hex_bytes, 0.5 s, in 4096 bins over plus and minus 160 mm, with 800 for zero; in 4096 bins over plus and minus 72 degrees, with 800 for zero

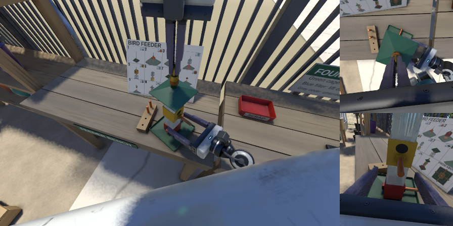R 37 436 268, -71 24 66, 69 0 73, 96. L 13 190 291, 0 100 0, 98 0 -20, 5. Base. Head -12 54. Camera 541, 0 81 59, 100 0 0

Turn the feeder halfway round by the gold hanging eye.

8008008008008008004038067FF8347FF7FC807A71800800800800800
